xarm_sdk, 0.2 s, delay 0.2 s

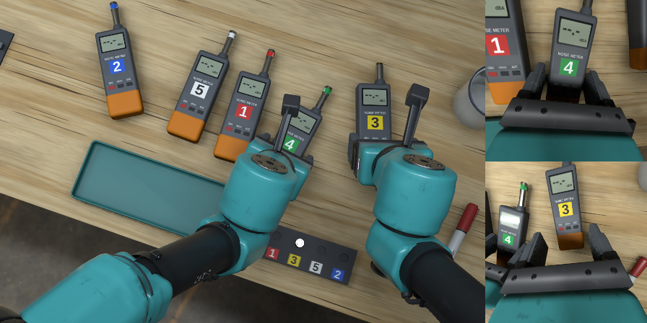R 716 -173 71, 49 5 -87, 9 -100 -1, 71. L 696 -31 23, 45 -19 -87, -37 -93 1, 66. Camera 491 11 920, 21 2 -98, 11 -99 0
right.set_servo_cartesian([715.8, -172.5, 70.6, -179.6, -29.8, 4.9])
right.set_gripper_position(643)
left.set_servo_cartesian([696.3, -30.9, 23.2, 179.6, -29.3, -21.5])
left.set_gripper_position(594)

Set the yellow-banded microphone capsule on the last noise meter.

right.set_servo_cartesian([715.8, -172.7, 70.6, -179.6, -29.8, 4.8])
left.set_servo_cartesian([676.0, -23.6, 59.1, 179.8, -29.0, -22.8])
